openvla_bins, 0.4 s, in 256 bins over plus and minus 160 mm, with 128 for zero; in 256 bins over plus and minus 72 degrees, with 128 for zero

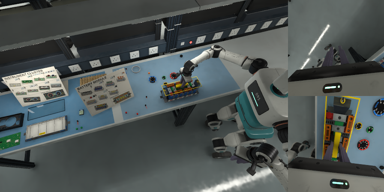R 333 -97 1325, 2 48 88, -27 -84 46, 22. L 519 361 857, 3 48 88, -89 -39 24, 22. Base. Camera 2004, -3 -48 -87

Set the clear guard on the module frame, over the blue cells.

128 129 130 128 128 128 67 128 128 128 128 128 128 45 128 128 128
